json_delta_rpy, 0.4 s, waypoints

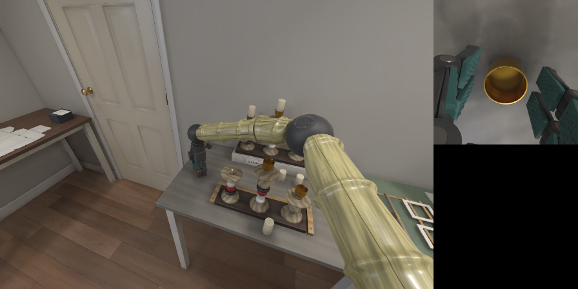R 788 270 37, 0 0 -100, -79 -62 0, 62. Base. Camera 136 20 695, 79 19 -58, 23 -97 0

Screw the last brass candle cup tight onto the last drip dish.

{"arm": {"position": {"x": 0.0, "y": 0.0, "z": -2.0}, "rotation": {"roll": 0.3, "pitch": 0.0, "yaw": -0.2}}, "base": {"forward": 0.1, "left": 0.0, "turn_left": 0.1}}
